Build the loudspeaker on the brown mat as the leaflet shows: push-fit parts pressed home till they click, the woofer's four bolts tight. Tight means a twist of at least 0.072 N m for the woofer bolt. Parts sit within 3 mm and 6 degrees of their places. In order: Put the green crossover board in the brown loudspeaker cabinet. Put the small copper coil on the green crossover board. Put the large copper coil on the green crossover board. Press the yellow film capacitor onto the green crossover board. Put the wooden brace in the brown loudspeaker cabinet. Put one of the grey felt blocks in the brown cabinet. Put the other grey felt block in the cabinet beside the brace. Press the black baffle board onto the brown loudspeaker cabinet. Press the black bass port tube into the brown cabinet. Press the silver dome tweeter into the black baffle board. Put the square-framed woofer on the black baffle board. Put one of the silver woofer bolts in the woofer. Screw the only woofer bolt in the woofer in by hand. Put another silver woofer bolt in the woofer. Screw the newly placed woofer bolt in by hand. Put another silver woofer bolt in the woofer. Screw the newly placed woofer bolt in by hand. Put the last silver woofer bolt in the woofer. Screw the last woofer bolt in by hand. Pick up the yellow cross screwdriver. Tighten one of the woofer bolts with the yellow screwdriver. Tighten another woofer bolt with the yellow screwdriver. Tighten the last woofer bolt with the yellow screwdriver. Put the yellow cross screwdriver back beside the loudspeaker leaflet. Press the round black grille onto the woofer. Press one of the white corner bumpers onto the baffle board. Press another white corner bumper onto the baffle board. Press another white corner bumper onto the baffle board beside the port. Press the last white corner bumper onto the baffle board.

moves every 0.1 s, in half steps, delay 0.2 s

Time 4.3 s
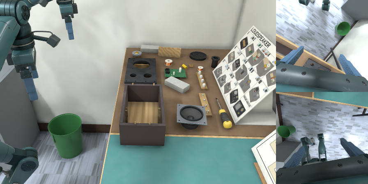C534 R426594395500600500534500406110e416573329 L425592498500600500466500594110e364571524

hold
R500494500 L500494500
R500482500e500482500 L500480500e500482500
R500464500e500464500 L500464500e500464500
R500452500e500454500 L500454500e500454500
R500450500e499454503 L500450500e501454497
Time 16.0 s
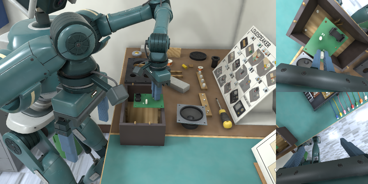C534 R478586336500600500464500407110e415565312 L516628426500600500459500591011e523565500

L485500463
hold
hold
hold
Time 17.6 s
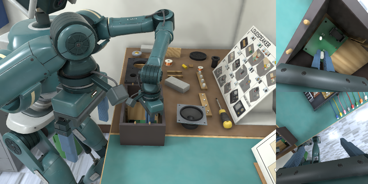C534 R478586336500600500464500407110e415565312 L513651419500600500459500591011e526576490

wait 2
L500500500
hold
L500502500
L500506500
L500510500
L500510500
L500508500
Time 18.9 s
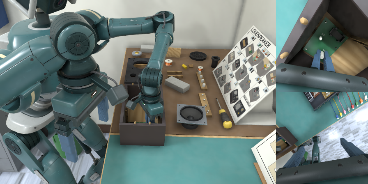C534 R478586336500600500464500407110e415565312 L513654419500600500459500591011e526578489

L500500500
hold
hold
hold
hold
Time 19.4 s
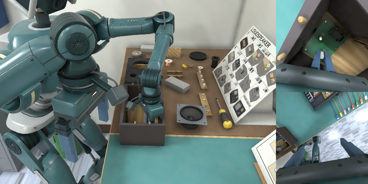C534 R478586336500600500464500407110e415565312 L513654419500600500459500591011e526578489

hold
L499498498500500500514
L499498498500500500511
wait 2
L499496503
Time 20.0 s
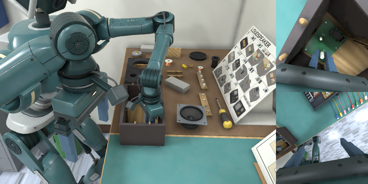C534 R478586336500600500464500407110e415565312 L513654419500600500459500591022e526578489

L499474503
L500444500
L500418500
L501402502
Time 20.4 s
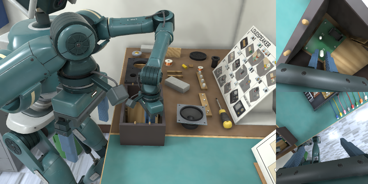C534 R478586336500600500464500407110e415565312 L512646419500600500459500591022e526575490

L509410514500496500500
L518430529500490500500
L533464557500482500500
L549494581500476500520e491498584
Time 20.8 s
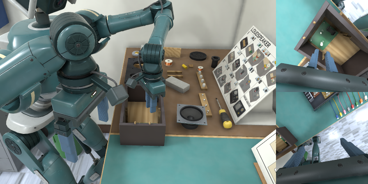C534 R478586336500600500464500407110e415565312 L514629422501600500456501590022e524566496

L556508591500472500500e486506593
L554510592501472502500e482514590
L555510594501472502500e477516588
L556510595502472499500e473516583
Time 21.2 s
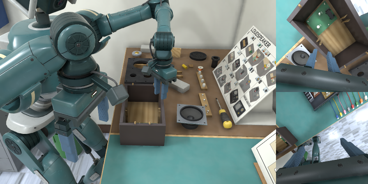C534 R478586336500600500464500407110e415565312 L527630443500600499437500577042e521568515

L555508594502472499500e469516576
L557508593502472499500e467516571
L557508593500472500500e466520564
L557510593500472500500e465518558
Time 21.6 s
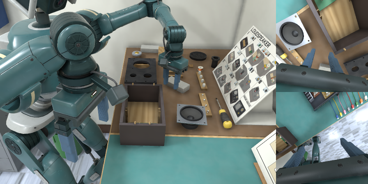C534 R478586336500600500464500407110e415565312 L537631461500600500424500564042e514571532

L555510594502472499500
L555508594502472499500
L555510594500472500500
L557510593500472500500
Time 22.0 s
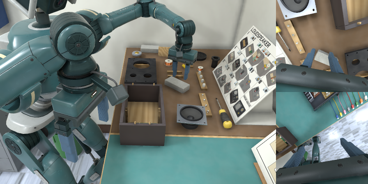C534 R478586336500600500464500407110e415565312 L550634484500600500410500544042e507576544

L557508593502472499500
L554508592502472499500
L555510594501472497500e488502512
L557510593499472498500
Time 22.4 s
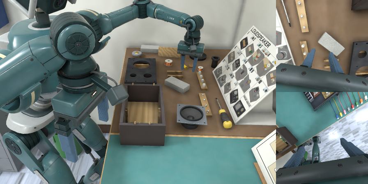C534 R478586336500600500464500407110e415565312 L561635502500600500404500527042e503579549

L556508591500472500500
L556508591502472499500
L557508593502472499500
L556510591501472497500
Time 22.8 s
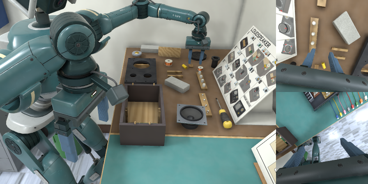C534 R478586336500600500464500407110e415565312 L573637523500600499400500506042e503579549

L553514585501474497500
L546518575500478500500
L529530544500486500500
L514538516
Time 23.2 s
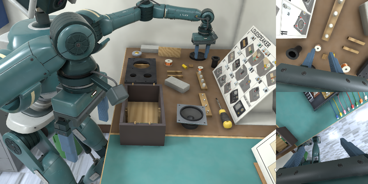C534 R478586336500600500464500407110e415565312 L584641543500600499401500485042e509581542

L504526500
L501510497
hold
L500500500
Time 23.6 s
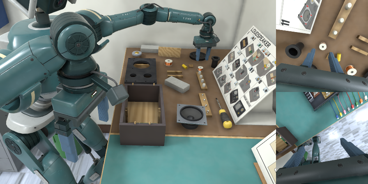C534 R478586336500600500464500407110e415565312 L585646544500600500401500484042e510584541

hold
hold
L502500499
hold
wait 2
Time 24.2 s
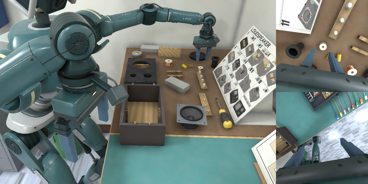C534 R478586336500600500464500407110e415565312 L585646544500600500401500484042e511584540

L498518496
L497536493
L497544495
L498542496502498499500
L498538496
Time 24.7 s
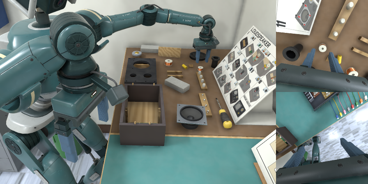C534 R478586336500600500464500407110e415565312 L585651543500600500401500484042e511586540

L499532498500500500500
L500518500
hold
hold
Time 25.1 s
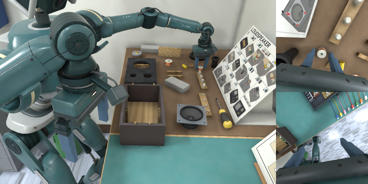C534 R478586336500600500464500407110e415565312 L585658543500600500401501483042e511588540

hold
L500500500500500500460
L500500500500500500460
L500500500500500500460
hold
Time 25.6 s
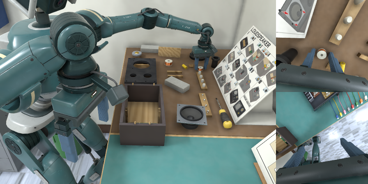C534 R478586336500600500464500407110e415565312 L585658543501600500401501483031e511588540

hold
hold
L500496500
L500472500
L499444498e497470504
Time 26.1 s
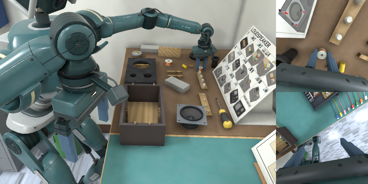C534 R478586336500600500464500407110e415565312 L585658543501600500401501483027e511588540

L493426490500506500500
L484424475500516500500
L468444451501532502500
L454466426501546502500
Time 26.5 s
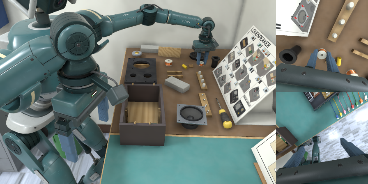C534 R478586336500600500464500407110e415565312 L584646541501600500401501487027e508582543

L447480415501552502500
L442484410500554500500
L442486408498556501500
L442486408499556503500
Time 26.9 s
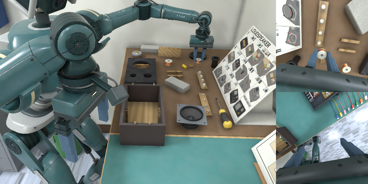C534 R478586336499600500464500407110e415565312 L572639522501600501403501526027e502580549

L443488407499556503500
L443486407499558503500e506490493
L442486408501556502500e513484485
L441486406500556500500e516484482
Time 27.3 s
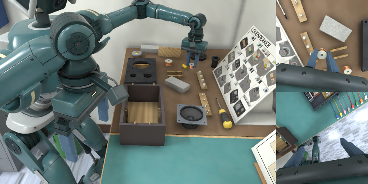C534 R478586336499600500464500407110e415565312 L562636505501600501420500559027e502579549

L443486407498556501500
L444488409499556503500
L442488408501556502500
L442486408501556502500
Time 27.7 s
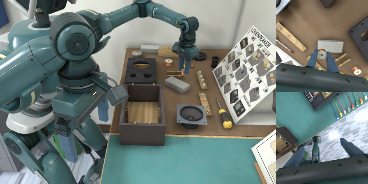C534 R478586336499600500464500407110e415565312 L549633485501600501451500587027e506576544

L443484407498556501500e532476450
L442486408498556501500
L442486408500556500500
L442486408500556500500
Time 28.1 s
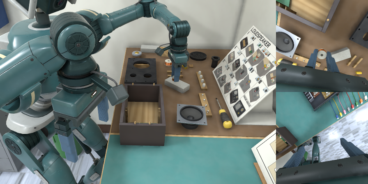C534 R478586336499600500464500407110e416565312 L537630465501600501492499600027e514571533

L442486408499556503500
L443486407499556503500e527480417
L444486409498556501500e521478413
L442486410500556500500
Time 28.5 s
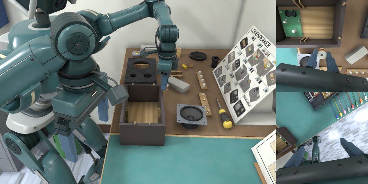C534 R478586336500600500464500407110e415565312 L524627444500600501534499594027e521567516

L442486410500556500500
L444486409498554501500
L447490415498552501500
L451500424498546501500e494496417
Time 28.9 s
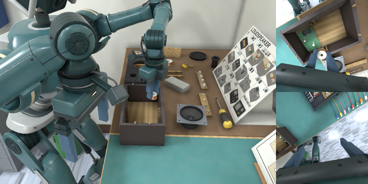C534 R478586336500600500464500407110e415565312 L512624424500600501570499571027e523565495

L469518453498528501500
L490532483500510500500
L500526500500502500500
L501510502
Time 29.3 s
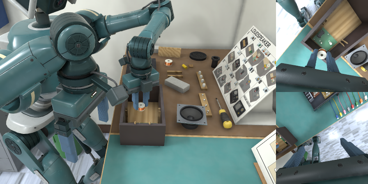C534 R478586336500600500464500407110e415565312 L504625411500600501587500550027e523566483

hold
hold
L500522500
L501546502
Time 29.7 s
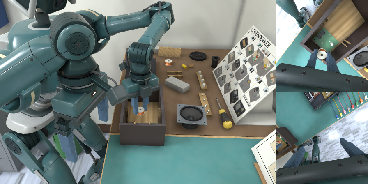C534 R478586336500600500464500407110e415565312 L504628411500600501587500549027e523567483

L501568502
L500576500
L499566498497500499500
L500546500
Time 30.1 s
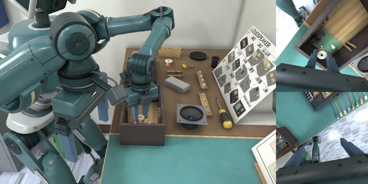C534 R478586336500600500464500407110e415565312 L504643411500600501587500549027e524574482

L501522502
L500506500
hold
L500500500
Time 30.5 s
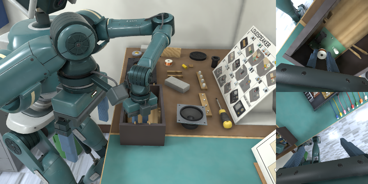C534 R478586336500600500464500407110e415565312 L504648411501600500587500549027e525577481

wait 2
L500500500
L500502500
hold
L501506502
L500510500
L500512500
L500510500
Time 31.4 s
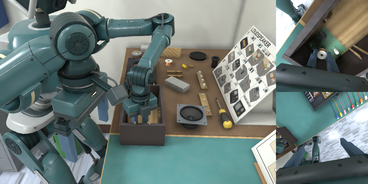C534 R478586336500600500464500407110e415565312 L504649411501600500587500549027e525578481

L500510500
L500510500
L500510500
L500508500
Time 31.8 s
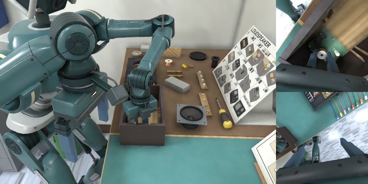C534 R478586336500600500464500407110e415565312 L504651411501600500587500550027e525579481

L500508500
L500508500
L500508500
L500508500
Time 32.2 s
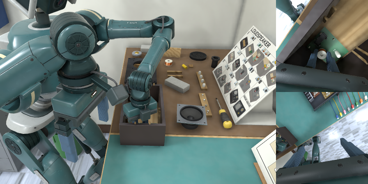C534 R478586336500600500464500407110e415565312 L504653411501600500587500549027e525580481

L500500500
hold
hold
hold
hold
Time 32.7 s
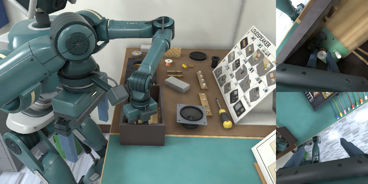C534 R478586336500600500464500407110e415565312 L504653411501600500587500550027e525580481

hold
L500500500500500500514
L500500500500500500505
hold
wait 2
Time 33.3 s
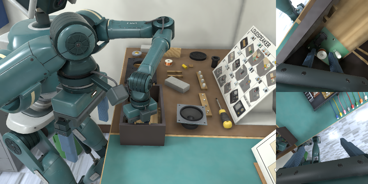C534 R478586336500600500464500407110e415565312 L504653411501600500587500550041e525580481

hold
hold
hold
L500492500
L500466500
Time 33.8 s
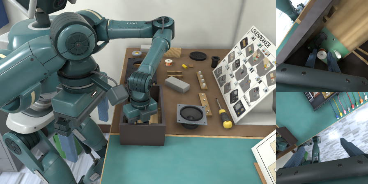C534 R478586336500600500464500407110e415565312 L504653411501600500587500550032e525580481

L500438500
L500414500
L501404506502498499500
L506414522502492499500
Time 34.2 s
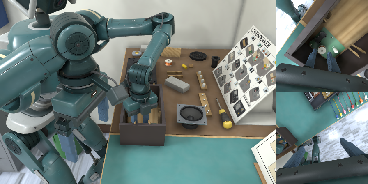C534 R478586336500600500464500407110e415565312 L504638412501600500587500550032e525574482

L511440543500484500500
L521470574501474502500e499478582
L527494596501466502526
L528502606500462500500
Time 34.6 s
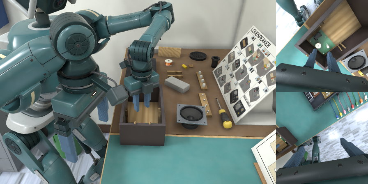C534 R478586336500600500464500407110e415565312 L506628421501600500580499559032e524567493

L528504606500462500500
L528504606500462500500
L529504604502462499500
L529504604503462501500e456512604
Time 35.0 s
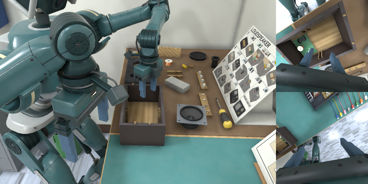C534 R478586336500600500464500407110e415565312 L512628444501600499560500580058e520569519

L529502604503462501500
L528502606500464500500
L528504606500464500500
L530504605502462499500
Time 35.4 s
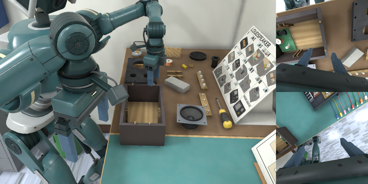C534 R478586336500600500464500407110e415565312 L518629467500600500536500593058e509574541

L529502604502462499500
L529502604503462501500
L530502605503462501500
L530502605502462499500
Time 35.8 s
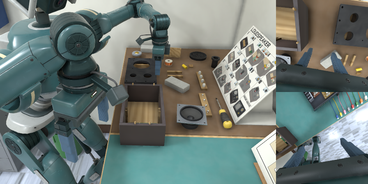C534 R478586336500600500464500407110e415565312 L524629490500600500508500600058e492581557

L529502604500462500500
L530502605500462500500
L530502605502464499500
L530502605502464499500e458522513
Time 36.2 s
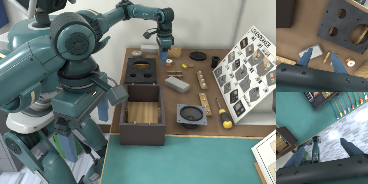C534 R478586336500600500464500407110e415565312 L530630513500600500479500598058e478587565

L529502604502462499500e467522509
L529502604502462499500e475516507
L529502604502462499500
L529504604502462499500
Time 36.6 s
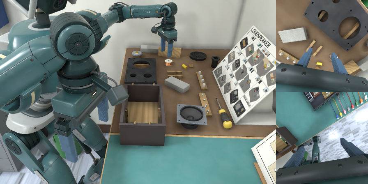C534 R478586336500600500464500407110e415565312 L536630536500600500452500588058e470591568

L527512596502466499500
L521534572502476499500
L513552542502484499500
L508556518
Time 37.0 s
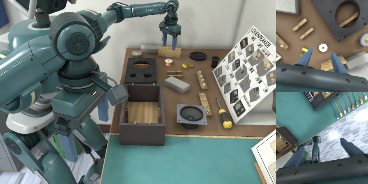C534 R478586336500600500464500407110e415565312 L541636557500600500431500572058e468591568

L504546505
L502524499
L499506498
hold
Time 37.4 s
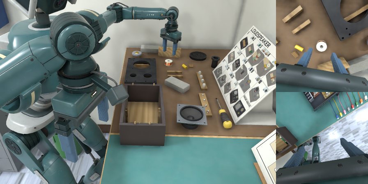C534 R478586336500600500464500407110e415565312 L542644559500600501430499571058e468591569

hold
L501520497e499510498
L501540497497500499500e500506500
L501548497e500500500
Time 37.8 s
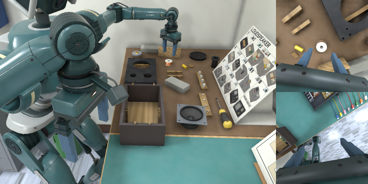C534 R478586336500600500464500407110e415565312 L542647558500600501430500571058e468592569

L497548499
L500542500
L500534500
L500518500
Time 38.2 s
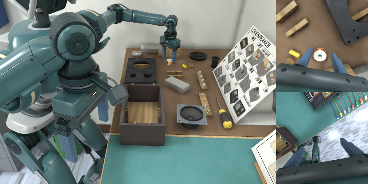C534 R478586336500600500464500407110e415565312 L542655558500600500430500571058e468592568

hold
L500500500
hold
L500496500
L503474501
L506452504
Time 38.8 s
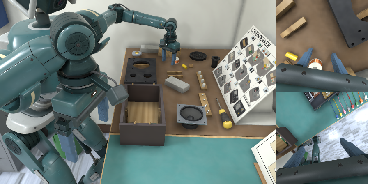C534 R478586336500600500464500407110e415565312 L541658558500600500430500571058e468592568

L526444517
L548450531502500499500
L552462531
L540478523
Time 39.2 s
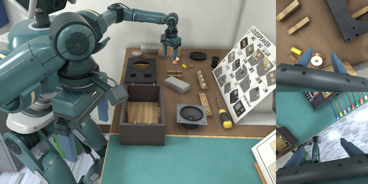C534 R478586336500600500464500407110e415565312 L547647562501600500430501571058e472590567

L522490514
hold
hold
hold
